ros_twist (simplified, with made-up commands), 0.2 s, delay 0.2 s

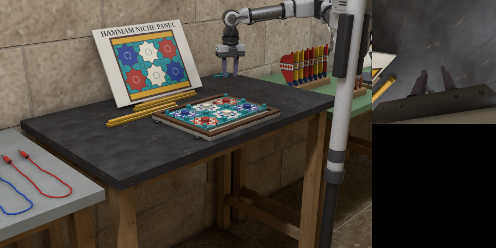R 736 95 72, 0 0 -100, -32 -95 0, 34. Base. Camera -694 1164 504, 81 -48 -34, -52 -85 -2

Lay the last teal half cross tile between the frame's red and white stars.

twist: {linear: {x: 0.213, y: -0.117, z: -0.005}, angular: {x: 0.00, y: -0.01, z: -0.11}}
gripper: {position: 0.034}
cmd_vel: {linear: {x: 0.000, y: 0.000}, angular: {z: 0.00}}
